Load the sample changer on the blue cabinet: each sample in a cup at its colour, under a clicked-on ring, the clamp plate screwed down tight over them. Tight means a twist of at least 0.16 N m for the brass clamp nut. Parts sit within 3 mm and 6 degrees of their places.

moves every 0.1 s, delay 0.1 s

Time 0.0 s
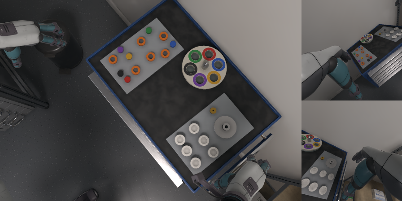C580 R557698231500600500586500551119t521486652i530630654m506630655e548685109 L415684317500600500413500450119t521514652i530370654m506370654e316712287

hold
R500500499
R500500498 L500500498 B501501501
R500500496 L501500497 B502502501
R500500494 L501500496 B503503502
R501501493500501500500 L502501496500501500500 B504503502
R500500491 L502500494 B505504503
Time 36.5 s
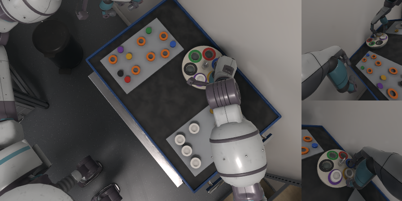C580 R557740313500600500548500588046t521524653i534591655m509591655e566700177 L471712364501600500406501467024t524473633i525411635m508446593e351719348

R484495460500499501500e506499465
R481503452e506503459
R481504451e505503456
R480505450499499500500e503502456
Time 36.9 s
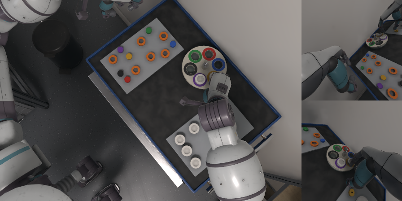C580 R550739297500600500547500588046t521525653i533591655m509591655e568699164 L471712364501600500405501467024t524473633i525411635m508446593e350719348

R479505451e501501458
R480506453e500502459
R483506457499499501500e499504462
R486507464e498504469
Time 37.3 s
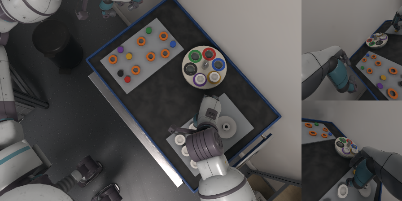C580 R542741277501600501546499589046t521525653i533591655m509591655e569700146 L471712364501600500406501467024t524473633i525411635m508446593e351719348

R489507473
R493508483
R496506491
R498505496
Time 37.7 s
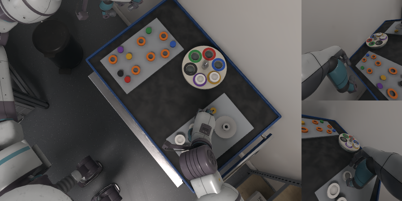C580 R538744267501600500546499589046t521525653i533591655m509591655e568702135 L471712364501600500406501467024t524473633i525411635m508446593e350719348

R500503499
R500502500
hold
hold
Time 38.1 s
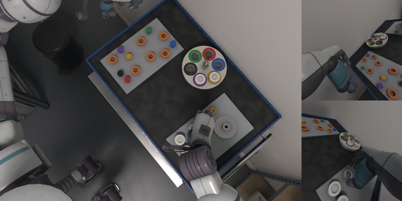C580 R538745266500600500546500589046t521525653i533591655m509591655e568703134 L471712364501600500406501467024t524473633i525411635m508446593e350719348

hold
R500504500
R500509500
R500513500
R500513500
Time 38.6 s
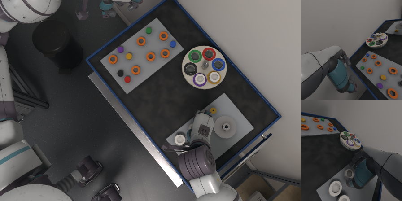C580 R538747266500600500546500589046t521525653i533591655m509591655e568704134 L471712364501600500406501467024t524473633i525411635m508446593e351719348

R500510499
R500506500
R500503500501500500500
R500501500
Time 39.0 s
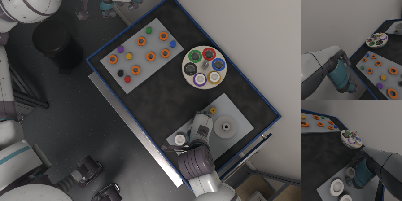C580 R538751266500600500546500589046t521525653i533591655m509591655e568706134 L471712364501600500406501467024t524473633i525411635m508446593e351719348

hold
hold
Rt500502500i500498500m500498500
Rt500506500i500494500m500495500
Rm500495500
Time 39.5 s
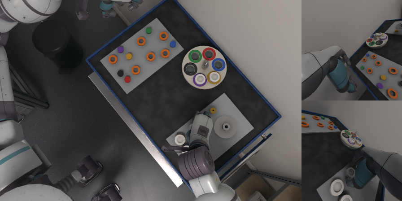C580 R538751266500600500546500589045t521525653i533590655m509591655e568706134 L471712364501600500406501467024t524473633i525411635m508446593e351719348

Rt500505500i500494500m500495500
Rt500504500i500495500m500495500
Rt500502499i500498499m500499499
Rt501506499i500497499m500499499
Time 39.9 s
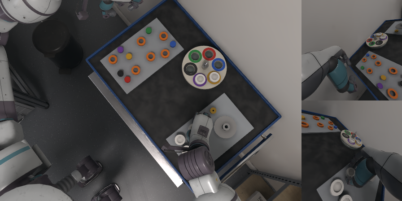C580 R538751266500600500546500589034t521530654i534584655m509584655e568706134 L471712364501600500406501467024t524473633i525411635m508446593e351719348

Rt501510498i499496499m500497499
R500499500m500497499
R500495500t501510498i499494499m500495499
R500489501t501507499m500496499e499491501 Le500499500
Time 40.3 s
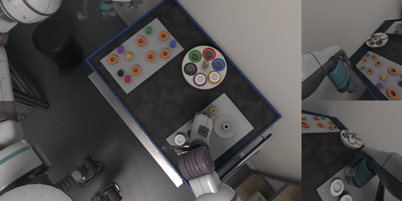C580 R538751266500600500546500589033t521532653i533585655m509584654e568706134 L471712364501600500406501467024t524473633i525411635m508446593e351719348

R500479505
R499471512
R498471525t501508498
R499475538
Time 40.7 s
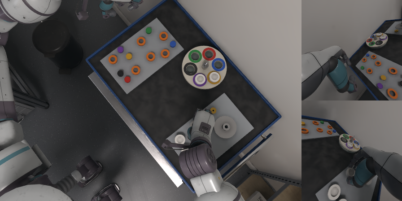C580 R538741269500600501546499589032t521531653i533584655m509584654e568702136 L471712363501600500406501467024t524473633i525411635m508446593e350718348

R498482547e500485548
R498487551e498487551
R497490552e496490552
R497494552t501510498e494493552
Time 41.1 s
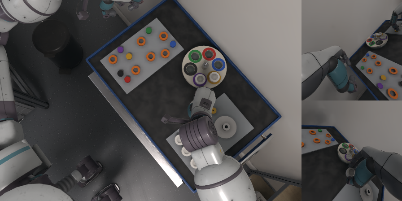C580 R537735286500600500546500589032t521531653i534584655m509584654e568696155 L471712364501600500406501467024t524473633i525411635m508446593e351719348

R498495552t501511498i499494499m500496499e492493550
R498498552t501512498
R498501548
R498505543i499493498
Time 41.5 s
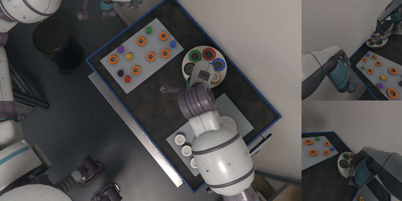C580 R536732310499600499546501589032t521532653i533584655m509584654e565693176 L471712364501600500406501467024t524473633i525411635m508446593e350718348

R499509534m500495498
R499512524e494504521
R500512513e497502510
R500509505
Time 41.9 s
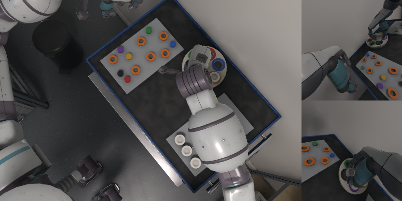C580 R535736323499600500546501589032t521532653i533584655m509584654e561695190 L471712364501600500406501467024t524473633i525411635m508446593e350718348

R501506501t501508499i500495499m500497500
R500505500
R500503500t502508498m500497499
R500502500
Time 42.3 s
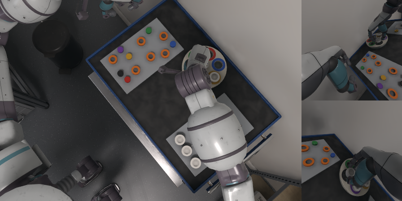C580 R535739324500600500546500589032t521531654i534584655m509584655e561696191 L471712364501600500406501467024t524473633i525411635m508446593e350718348

hold
hold
hold
R500503500498500496500
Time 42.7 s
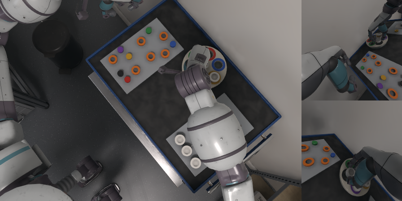C580 R535739324500600500546500589032t522531653i534584655m509584654e561696190 L471712364501600500406501467024t524473633i525411635m508446593e350718348

R499506501495500491500
R497508502495500490500
R496508503496500492500
R498507501i499495499
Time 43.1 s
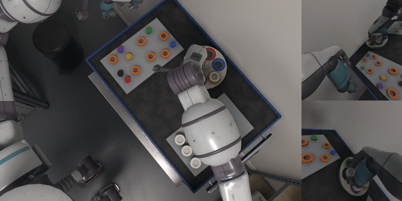C580 R535742324510599495546500589032t522531653i534584655m509584654e560694194 L471712364501600500406501467024t524473633i525411635m508446593e350718348

R499504500
R500502500
R499501501
R499501501501500502500
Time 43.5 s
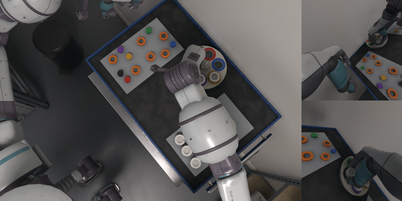C580 R534743324512599494546500589032t522531653i534584655m509584654e559694196 L471712364501600500406501467024t524473633i525411635m508446593e350718348

R500500499502500505500
R503500498504500508500
R505501497505500509500
R504504498504500507500
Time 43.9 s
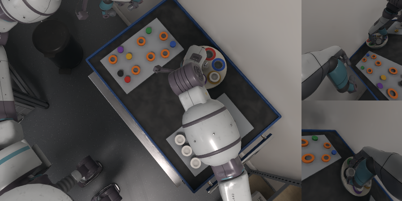C580 R534743324505600498546500589032t522531653i534584655m509584654e560696194 L471712364501600500406501467024t524473633i525411635m508446593e350718348

R501504499
R500503500e500499500
R500502500
R500501500
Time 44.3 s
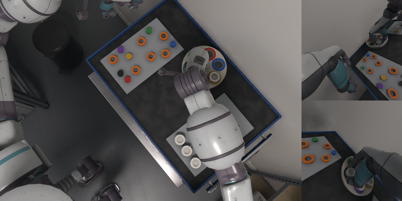C580 R535745324500600500546500589032t522531653i534584655m509583654e562699191 L471712364501600500406501467024t524473633i525411635m508446593e350719348

hold
Rm500498500
Rt501509498i499494498m500497499
Rt500507499i499495499m500498499
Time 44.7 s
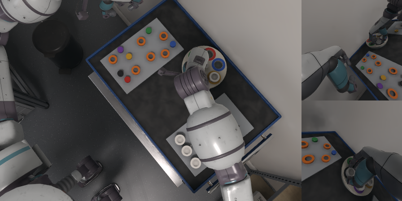C580 R535745324500600500546500589032t522531653i534584655m509584655e562699190 L471712364501600500406501467024t524473633i525411635m508446593e351719348

R500501500500501500500t500502500i500498500m500499500
R500501500500502500500t500499500i500501500m500501500
hold
R500500500t500499500i500501500m500501500
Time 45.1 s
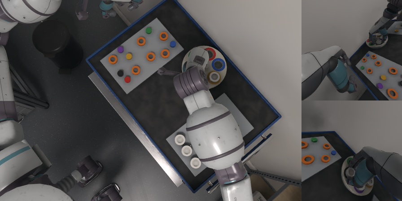C580 R535745324500600500547500588034t521530653i534585655m509585655e562699191 L471712364501600500406501467024t524473633i525411635m508446593e351719348

R500499500t500499500i500501500m500501500
R500497500t501496500i500503500m500503500
R500493500t501494500i500507500m500506500
R500487500t500495500i499506500
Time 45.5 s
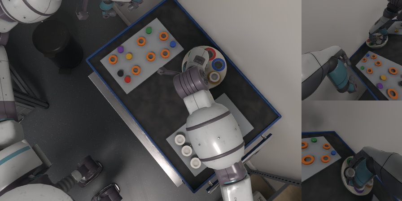C580 R535744324500600500547500588039t522528653i534587655m509587655e562699191 L471712364501600500406501467024t524473633i525411635m508446593e351719348

R499478497500502500500t500498500i499503500
R498472490500505500500e498481496
R496474476500507500500
R495480463500509500500
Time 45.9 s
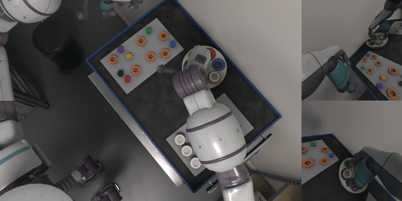C580 R534735321500600500551500586047t522525653i533592655m509591655e561695190 L471712364501600500406501467024t524473633i525411635m508446593e350718348

R494492453499512500500
R493499449499513500500e506492469
R492506448499514500500e506493467
R491509448499515500500e505495469
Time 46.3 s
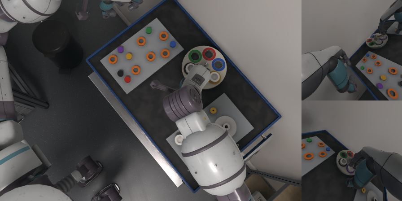C580 R532731302500600501565499576046t522525653i533592655m509591655e564690178 L471712364501600500405501467024t524473633i525411635m508446593e350718348

R491511449499515500500e504497472
R492512449499515501500e504500472
R492513449498514501500e503499473
R492513449498514501500t499500500
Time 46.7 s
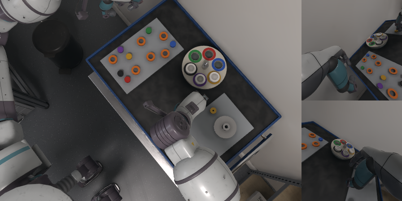C580 R528736281500600502580499561046t522525653i533592655m509591655e566689165 L471712364501600500406501467024t524473633i525411635m508446593e350718348

R493513452498512500500
R494512457499510500500
R494512465499508500500
R495511473498506500500
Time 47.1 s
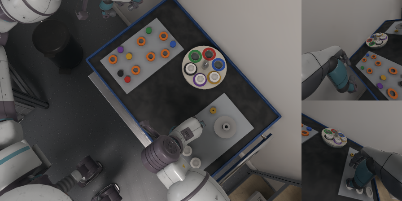C580 R526741262500600502588499547047t521524653i533591655m509591655e567691153 L471712364501600500406501467024t524473633i525411635m508446593e350718348

R497509483e500500492
R498507491499501501500e500500493
R499505496
R500504498
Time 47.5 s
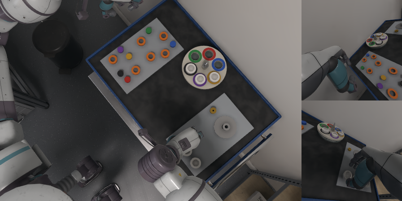C580 R524744255500600501590500543047t521524653i533591655m509591655e567692149 L471712364501600500406501467024t524473633i525411635m508446593e350719348

R501502500499500500500
hold
R500500501
hold
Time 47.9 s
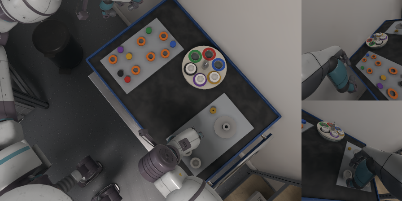C580 R525745255500600500590500543047t521524653i533591655m509591655e567692149 L471712364501600500406501467024t524473633i525411635m508446593e350718348

R500501500
R499505500
R499509501
R499512501500501500500
